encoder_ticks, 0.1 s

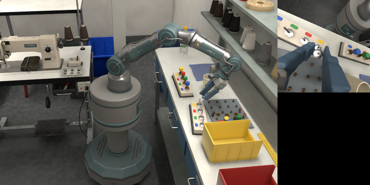R joints 17 47 64 -9 102 -33, 553 -202 106, -55 0 -83, -23 96 16, 27. Torso joints 14. Camera 357 -1580 1025, -10 82 -56, 99 12 0
2243,2579,2773,1942,3205,1675,27,14

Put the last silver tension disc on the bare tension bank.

2216,2539,2851,1860,3155,1559,23,14
